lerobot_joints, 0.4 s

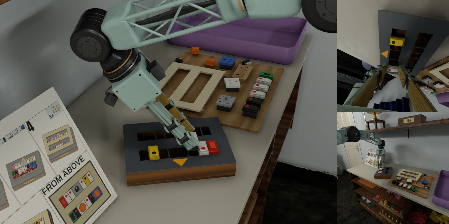R joints -12 77 33 -12 103 -19, 940 123 103, -49 -30 -82, 52 -85 0, 45. Torso joints 176. Base. Camera 614 936 758, 35 -75 -56, -91 -41 -1
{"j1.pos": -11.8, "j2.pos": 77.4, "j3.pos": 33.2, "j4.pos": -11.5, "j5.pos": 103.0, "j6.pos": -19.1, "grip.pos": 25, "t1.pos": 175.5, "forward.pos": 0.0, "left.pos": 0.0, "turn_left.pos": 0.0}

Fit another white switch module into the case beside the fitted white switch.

{"j1.pos": -11.7, "j2.pos": 77.3, "j3.pos": 33.6, "j4.pos": -11.6, "j5.pos": 102.5, "j6.pos": -19.1, "grip.pos": 21, "t1.pos": 175.5, "forward.pos": 0.0, "left.pos": 0.2, "turn_left.pos": 0.0}
